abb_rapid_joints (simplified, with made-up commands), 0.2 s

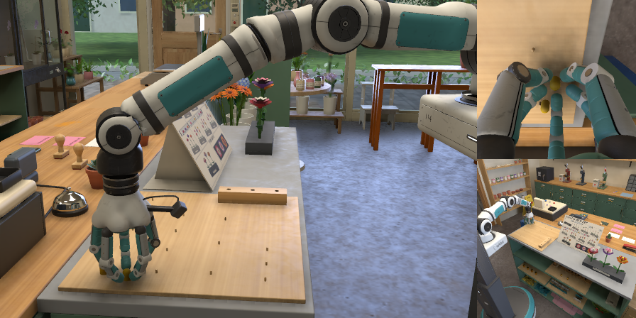R joints -9 76 44 0 59 -17, 774 113 31, 0 0 -100, 90 44 0, 28, tips 0 -22 146, 20 -7 146, 13 17 147, -13 18 147, -21 -7 146. Torso joints 822. Base. Camera 656 960 484, -9 -95 -29, -100 9 1
MoveAbsJ [-8.9,76.1,44.4,0.0,59.4,-17.0], v10, fine, tool0;
g_MoveTo 27.5;
Set_thumb [0.0,-21.7,146.5];
Set_index [20.2,-6.6,146.2];
Set_middle [12.9,17.3,146.6];
Set_ring [-12.8,18.0,146.6];
Set_little [-20.6,-6.9,146.4];
Set_torso [821.7];
Set_base [0.0,0.0,0.0];

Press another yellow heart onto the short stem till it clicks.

MoveAbsJ [-8.9,76.2,44.4,0.0,59.2,-17.0], v10, fine, tool0;
g_MoveTo 28.0;
Set_thumb [0.0,-21.6,146.5];
Set_index [20.5,-6.7,146.3];
Set_middle [13.3,17.4,146.7];
Set_ring [-12.6,18.1,146.7];
Set_little [-20.9,-7.1,146.5];
Set_base [0.0,-0.2,0.0];
